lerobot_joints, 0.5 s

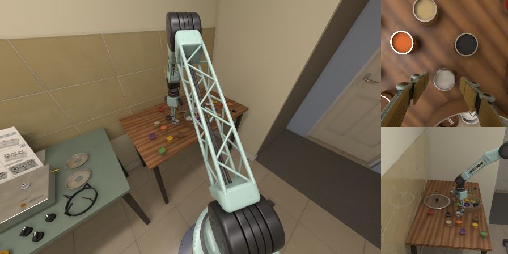R joints 21 52 86 0 42 -59, 856 -320 62, 0 0 -100, 61 -79 0, 80. Torso joints 151. Base. Camera 46 157 769, 59 -47 -66, -62 -78 0
{"j1.pos": 21.2, "j2.pos": 52.2, "j3.pos": 86.2, "j4.pos": 0.1, "j5.pos": 41.8, "j6.pos": -58.9, "grip.pos": 46, "t1.pos": 151.2, "forward.pos": 0.0, "left.pos": 0.0, "turn_left.pos": 0.0}

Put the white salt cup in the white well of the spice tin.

{"j1.pos": 21.2, "j2.pos": 52.7, "j3.pos": 86.4, "j4.pos": 0.1, "j5.pos": 40.8, "j6.pos": -59.0, "grip.pos": 23, "t1.pos": 151.3, "forward.pos": 0.0, "left.pos": 0.0, "turn_left.pos": 0.0}
